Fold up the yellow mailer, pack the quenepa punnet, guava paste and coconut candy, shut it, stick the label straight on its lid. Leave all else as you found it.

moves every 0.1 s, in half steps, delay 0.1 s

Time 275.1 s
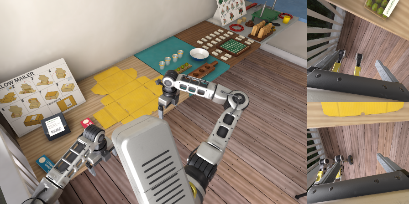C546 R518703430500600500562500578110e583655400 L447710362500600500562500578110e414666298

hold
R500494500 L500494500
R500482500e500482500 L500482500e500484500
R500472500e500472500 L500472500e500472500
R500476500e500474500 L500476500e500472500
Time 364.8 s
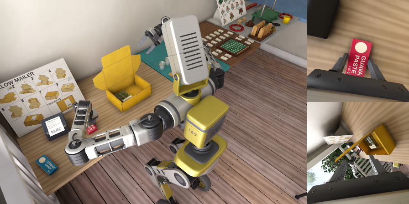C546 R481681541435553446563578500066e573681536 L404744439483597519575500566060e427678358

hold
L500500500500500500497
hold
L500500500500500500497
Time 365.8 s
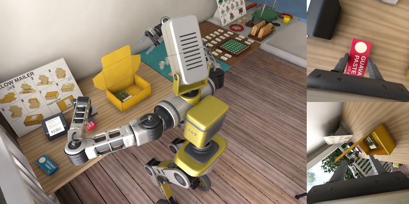C546 R481681541435553446563578500066e573681536 L405734439483597519575500566054e427676358

L578430566500496500500e482476566
L588450576500496500500e480476582
L592466583500496500500e483480596
L591474590500496500500e489484607
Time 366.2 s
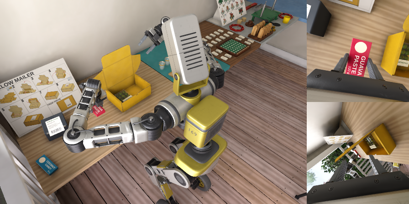C546 R481681541435553446563578500066e573681536 L421718452482597519573500568054e424671370

L585482596e499486620
L581488600e509490622
L578492603e521490626
L579496605e533488623
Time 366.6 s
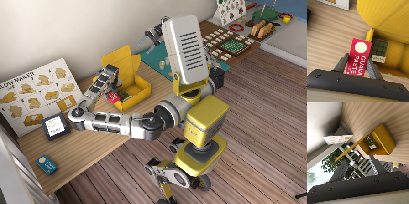C546 R481681541435553446563578500066e573681536 L439714472482597518572500570054e423668395

L579496605
L578496603
L576502605501498499500
L574516599
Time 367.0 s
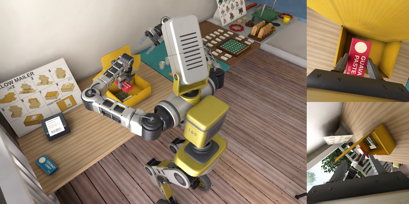C546 R481681541435553446563578500066e573681536 L456713494482597518572501570054e432667421

L555554575e555524572
L533594547e535542544
L513622521e517556520
L503624506
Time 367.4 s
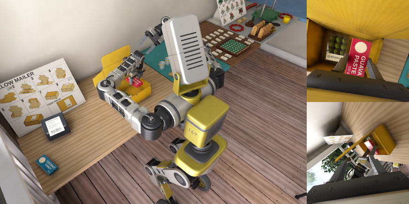C546 R481681541435553446563578500066e573681536 L468724511482597518571500571054e444671437

L499594499
L499554499
L499522499
L499508499
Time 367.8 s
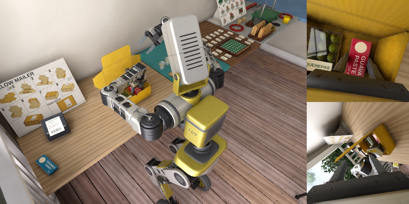C546 R481682541435553446563578500066e573681536 L468742511482597518571500570054e445681438

hold
hold
L500500500500500500500
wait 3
L499500499500500500514
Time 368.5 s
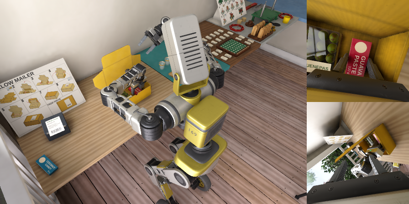C546 R481682541435553446563578500066e573681536 L469743512483597519571499570054e445682437

hold
hold
hold
L500482500500500503500
L500432500
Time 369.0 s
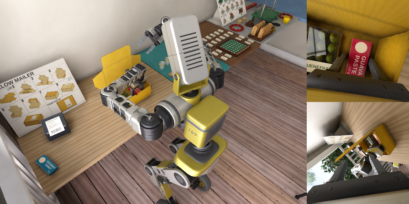C546 R481681541435553446563578500066e573681536 L469743511483597519571499570068e445682437

L497388497499500501500
L493372490e490434490
L482386470e480436477
L459424436
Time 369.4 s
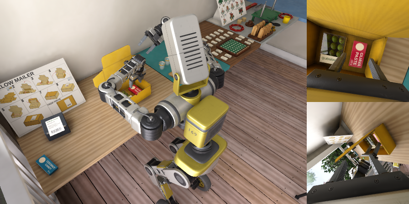C546 R481681541435553446563578500066e573681536 L468724511482597518571500570068e444672437

L439462405
L431488391500498500500
L428500388
L429506387499498499500e450504380
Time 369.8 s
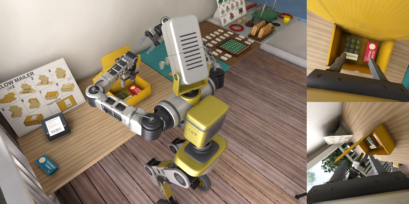C546 R481681541435553446563578500066e573681536 L457713493482596519571500571068e432667420

L428508385499498499496e462504374
L428506385e473508368
L425506388500496500500e486512367
L424506390e500508370
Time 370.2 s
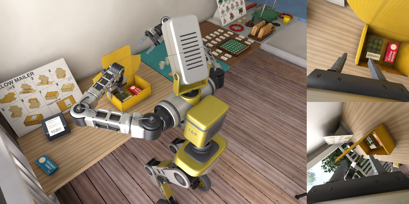C546 R481681541435553446563578500066e573681536 L442713469482597519570499571064e423668393

L421506393497496500500
L418502395497496500500
L414502397499496501500
L412502398500496500500
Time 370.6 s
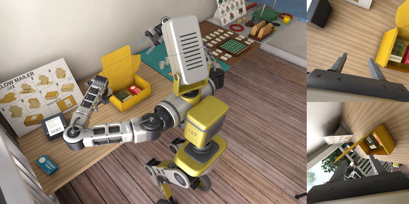C546 R481681541435553446563578500066e573681536 L425714446481597518568500573064e425671366

L412502398500494500500
L414500400
L414502400499496501500
L412502401499494501500
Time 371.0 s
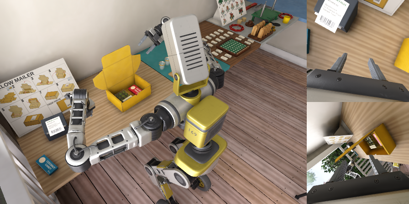C546 R481681541435553446563578500066e573681536 L408714427481597518566499575064e433673346

L411500400
L412500398500496500500
L414502400500496500500
L414504400499494501500
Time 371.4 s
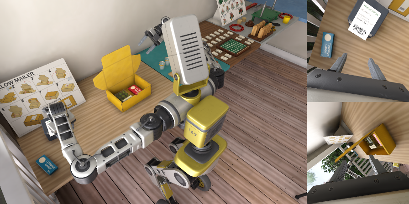C546 R481681541435553446563578500066e573681536 L387715403480597517563499578064e440673336

L418516404
L426546415499496501500
L442580436
L467610465
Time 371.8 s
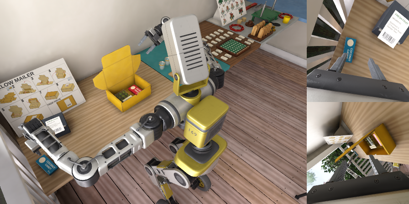C546 R481681541435553446563578500066e573681536 L370719383480597516560500580064e441673335

L489606489
L500562500
L501520501500498500500
hold
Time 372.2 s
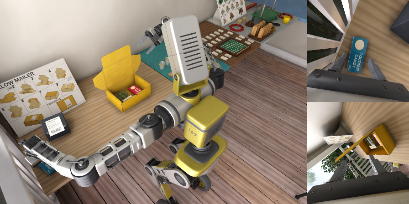C546 R481681541435553446563578500066e573681536 L366738378479597515560500580064e440674336

L500500503500500500500
hold
hold
L500498503
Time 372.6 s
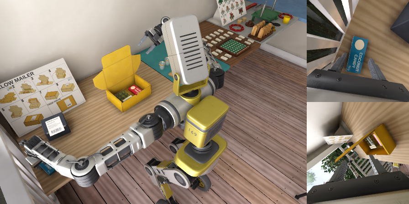C546 R481681541435553446563578500066e573681536 L366738378479597515560500580064e440675336

L499498504
hold
L500500500
hold
L500502500500500500497
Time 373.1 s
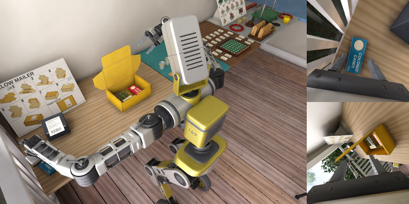C546 R481681541435553446563578500066e573681536 L366738379479597515560500580064e440675336

L496514499
L493528496500500500497
L494530497
L497522497500500500497
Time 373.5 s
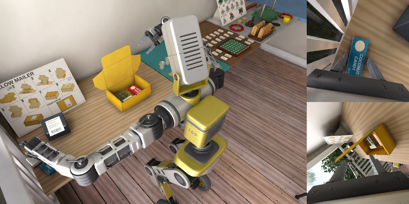C546 R481681541435553446563578500066e573681536 L365741378479597515560500580058e439675337

L500514500
L500508500500500500497
hold
L500500500500500500497
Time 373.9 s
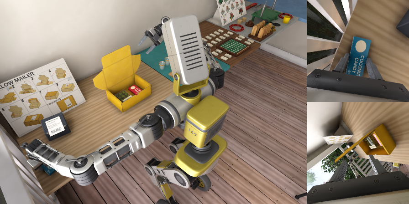C546 R481681541435553446563578500066e573681536 L364744378479597515560500580052e439676338

hold
L500500500500500500497
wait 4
L500500497
hold
hold
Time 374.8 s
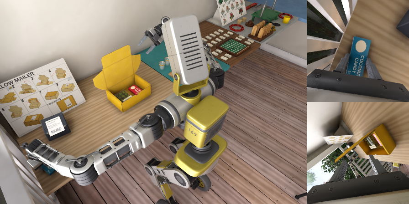C546 R481681541435553446563578500066e573681536 L364744378479597515560500580049e439676338

hold
L500446500
L503392503
L514370514
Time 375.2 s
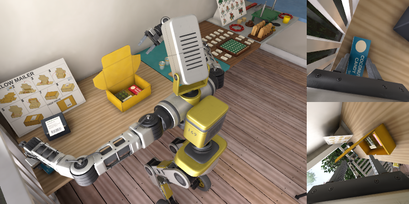C546 R481682541435553446563578500066e573681536 L364737378479597515560500580049e439675337

L528384531
L551420559500502500500
L572456583500504500500
L583482598500506500500
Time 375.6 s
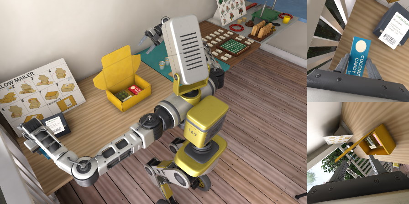C546 R481681541435553446563578500066e573681536 L373716387479597515561500580049e441673335

L588494602
L589500603501504499500
L589502603501506499500
L588502602500506497500
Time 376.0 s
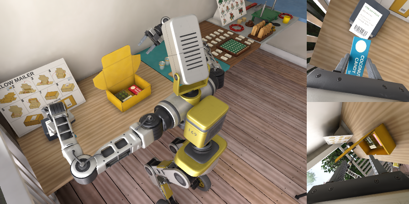C546 R481681541435553446563578500066e573681536 L391714408479596516563500578049e439673337

Re499500501 L588500602500506497500e463502554
L588498602e460498562
L586498600500504500500
L588500599500504500500
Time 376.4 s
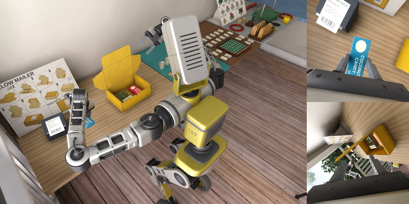C546 R481681541435553446563578500066e573681536 L410714430481597517566500575049e432674348

L586500600501506499500
L585498602
L583498603500504500500e475496619
L581498606500504500500e486492627
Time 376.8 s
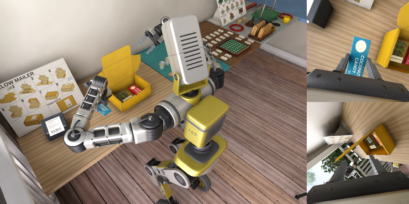C546 R481681541435553446563578500066e573681536 L428714451481597517568500573049e424675369

L576496607e499492626
L574496610501502499500e511494630
L572496612e523496627
L572496612501502501500e537490627
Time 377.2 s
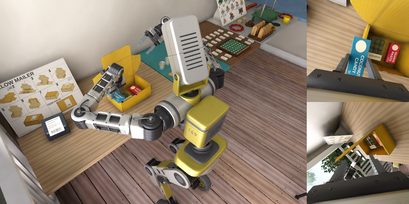C546 R481681541435553446563578500066e573681536 L444714474482597518569500572049e423673397

L572496612501504501500
L571496613
L568502610
L559532596501502499500
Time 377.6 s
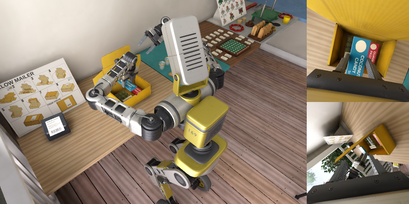C546 R481681541435553446563578500066e573681536 L460713498481597518570500571049e433671423

L548568576
L525602545e531548531
L507618516e511552508
L497594500
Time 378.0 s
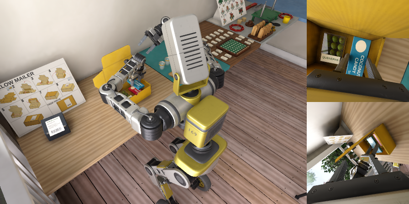C546 R481681541435553446563578500066e573681536 L469729512482597518571500571049e445677438

L497558497
L499522501
hold
hold
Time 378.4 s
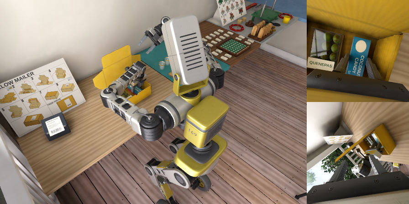C546 R481681541435553446563578500066e573681536 L468739511482597518571500570050e445684437

hold
L500500500
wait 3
R462500493492502492500 L500500500500500500514
R425502484483502486500 L501496496501500501500
R408508470484500484500 L507470476511502511500
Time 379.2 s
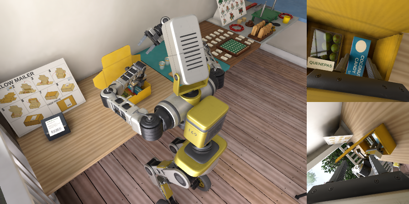C546 R479681541436553445564577498066e570681535 L469739511482597518571500570057e445684437

R417510462489500489500 L517442455523502523537
R425512448 L533440436533502533500
R434516445501500501500 L538460434534500534500
R460508460517486517500 L527480456523500523500
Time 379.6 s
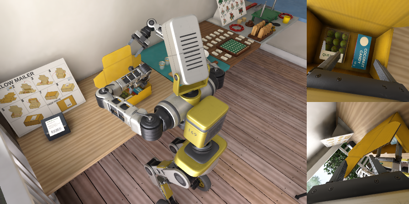C546 R462683534440553440570570492066e552679532 L471731505472591530572500570100e440679432

R489498480533474533500e501500501
R506494489541466541500e516506504
R513496487545466545496e524516507
R516502487548474545500
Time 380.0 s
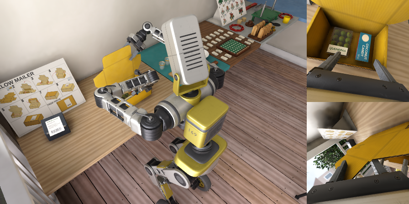C546 R456684526440553441555582517067e551680531 L475727497460582542572500570100e439678432

R516508490551486548493
R516514493551494548500
R513522496551496548495
R511524500548498545500
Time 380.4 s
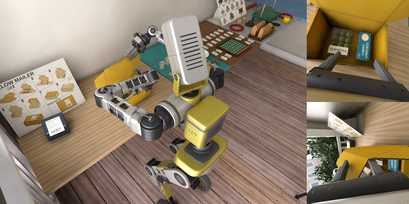C546 R459685523429551451523582552056e561687533 L475727498460582542572499570100e439678432

R510526501548500542495
R508528503547500541500e557536494
R506524503537500531513
R499504504494500492500
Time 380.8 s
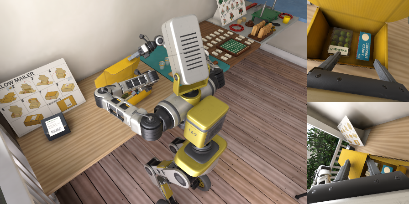C546 R460688522416540465501566575047e574696533 L475727498460582542572499570100e439678432

R494480506450502451524 L501494496499502499500
R493460516426504429500 L496458476492504492500
R504458530426504429500 L486420455484508487500
R540464557466492458500 L455418441490522490500
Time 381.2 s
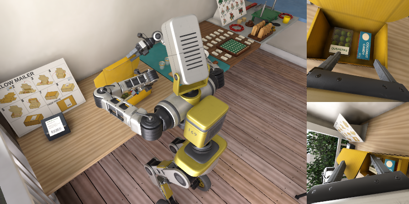C546 R460686524424548456516579559075e565689534 L475724496463584540572499569100e438677430

R574480579510474493500 L426440435500536497460e434472374
R576496582542454517500 L409458432506544503460e436486343
R562508568559436525465 L405464434507548504460e455496330
R544516552568428528500 L402466434507550504480
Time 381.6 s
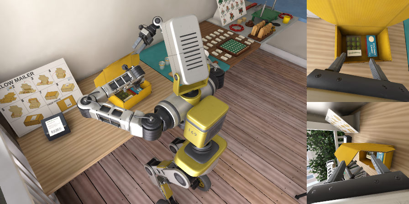C546 R472680538440557444517578560075e560680534 L462710482475586545586499551060e426671406

R531520542569426530500 L402462439507552504500
R524522535565430528500 L409458458504556501500
R520522534562434525500 L414452476501562501500
R507532521554442523500 L417448487500566500500
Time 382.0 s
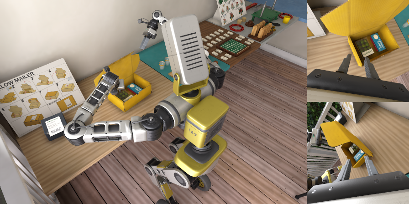C546 R479684547455572448465539585040e554672533 L442702470493583555599498515040e423672373

R486546500544452518500e504512501 L415446492500570500500e501500496
R477550489534464514500 L419450501500570500500e493492544
R486530492 L428466518499562501500e490490578
L435480537499554501500e493484600
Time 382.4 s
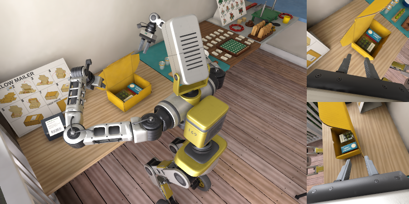C546 R478692548461582459432505573040e554673533 L424691468521583552594498466040e423671373

R501500501500500500500 L445498550500548500500
L459520561500542500500
L472538565499536501500
L484530544497520503500
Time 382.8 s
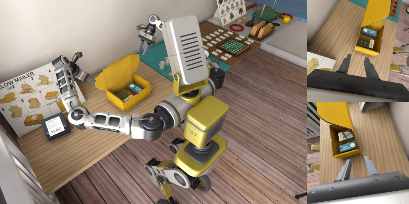C546 R478693548461583460431503572040e554674533 L412689478539582542576497435040e423669395

hold
L500502500500500503500
hold
R497502500500498500500 L503506503
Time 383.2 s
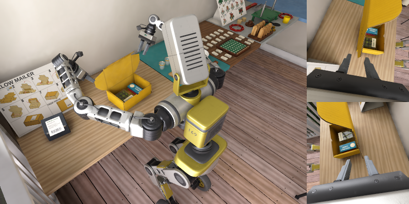C546 R478693548461583460431503572040e554674533 L410693483542583537569497428040e426668405

R489510500500490500500 L514520503499496499500
R480518500500480500500 L524536504499492499500
R475524500499476499500 L524536507499492499500
R476524499499478499500 L517526508500496500460
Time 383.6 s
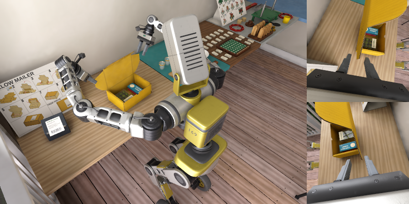C546 R476695548464583457426503567040e550673531 L413697484541583538571497430040e425671403

R482522496500486500500 L508514506500500500500
R489522492500494500460 L504506501500496500500
R496514493 L513500493499472501500
L525500486499444501500e487502419
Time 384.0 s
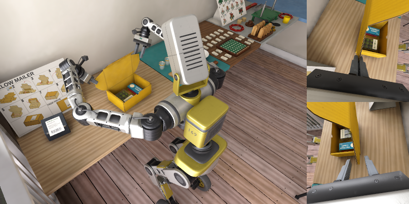C546 R472700548470583452419504558040e540671526 L415701485541583539573496431003e424673401

R501498499500504500500 L531500480499432501500e490496411
R504498493500518500500 L531500486499436501500e496492434
R510500487501530499500 L531500492499442501500e500488455
R514500483500536497500 L531500494499446501500
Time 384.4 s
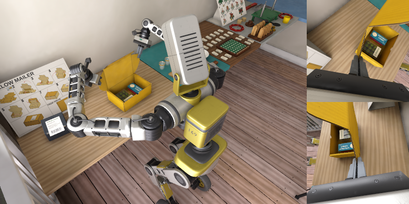C546 R472701547467583455422503562002e545674529 L421700482519583552595498469002e422673385

R513498482500540497500 L533500496500442503500
R513498479500544497500e571518517 L537502500503434503500
R517498477500550497500 L542504503504428504500e500494528
R518500470500560497500 L545506508504422504500e499520564
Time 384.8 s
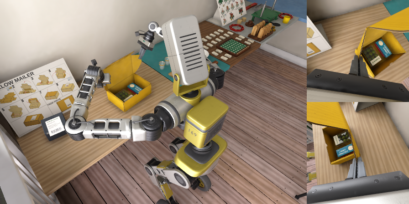C546 R474701544457583465440502580002e560681534 L427700481497583555600499507002e423670380

R516500462500574497500 L545508514507416504500e503534596
R513500453500584497500 L538508516510424504500
R507502451500586500500e514504500 L521508510506456503500
R500502449499586504500e480506497 L507506504501486501500
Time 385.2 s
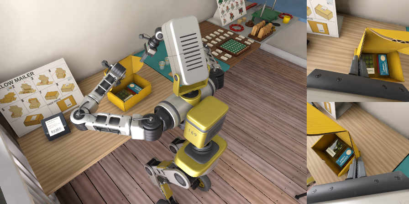C546 R478701536444583497492499600002e574683536 L437701483460579546576500565002e423674397

R490504448499590507500e448500496
R484506448501592510500 L499504499
R490508453508572517500 L503510497504498504500
R503516463516542524500 L511518492513492513500
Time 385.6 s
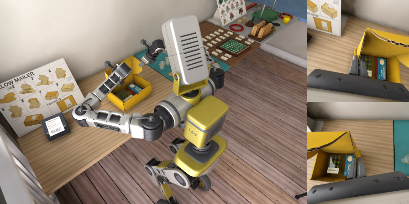C546 R477702526451581534556499583002e565683534 L438701484456578545572500570002e424673400

R513522473521520527500 L517524489520492520500
R514526477523510525500 L516526487521494521500
R513528479521506524500 L513526484521498521500
R513528482521504524500 L511528486523500523500
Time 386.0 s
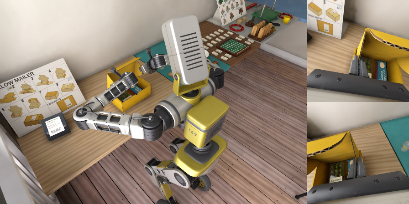C546 R478705519447564555572500569002e561688533 L441706482444564553568499573002e424678399

R513530484523502523500 L510530487523502523500
R514532486524500521524 L506530489521504524500
R511524489517498514500 L504522490514506517500e506534486
R507510493507498507500 L501510496504502507500
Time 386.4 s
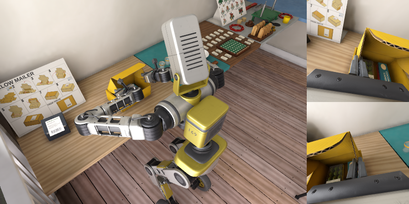C546 R481711515438543566574501568020e564696532 L443711479436543564570498571002e424686396

R518490482490500490500 L500502500500500500500
R541474456467502470500 L500502500
R555464470453520473500e467470501
R561466516449554489500e486428517
